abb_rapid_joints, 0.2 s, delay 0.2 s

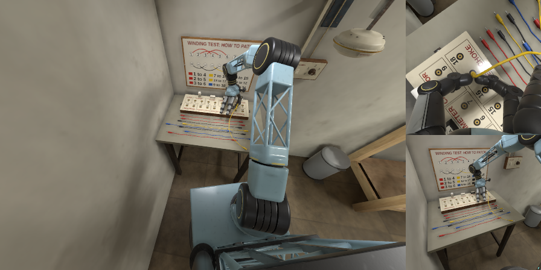R joints 17 52 18 77 -29 77 -115, 765 -148 71, -35 -23 -91, -57 82 2, 3, tips 0 -14 159, 30 125 156, 0 12 161, -30 127 155. Torso joints 445. Base. Camera 13 195 787, 58 -7 -81, -12 -99 0
MoveAbsJ [16.8,52.1,18.2,76.6,-29.1,76.6,-115.1], vmax, fine, tool0;
g_MoveTo 2.8;
Set_thumb [0.0,-13.7,158.6];
Set_index [30.3,125.4,156.4];
Set_middle [0.0,12.5,160.6];
Set_ring [-30.3,126.6,154.9];
Set_torso [445.0];
Set_base [0.0,0.0,0.0];

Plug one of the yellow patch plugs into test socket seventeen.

MoveAbsJ [16.7,52.8,18.0,76.7,-29.4,75.7,-114.9], vmax, fine, tool0;
g_MoveTo 0.0;
Set_thumb [0.0,-0.2,150.0];
Set_index [30.3,125.5,156.6];
Set_middle [0.0,-10.0,145.4];
Set_base [-0.2,0.0,0.0];
